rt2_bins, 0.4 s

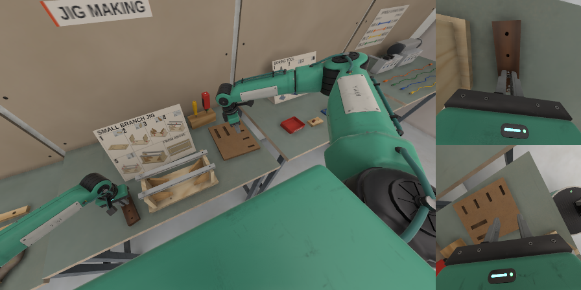R 567 -358 218, -11 -32 -94, -94 35 0, 38. L 511 271 41, 0 0 -100, 0 100 0, 10. Base. Camera 123 -33 766, 55 -27 -79, -43 -90 0

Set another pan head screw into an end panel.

0 128 128 128 128 128 128 166 127 122 175 128 128 122 255 128 128 128
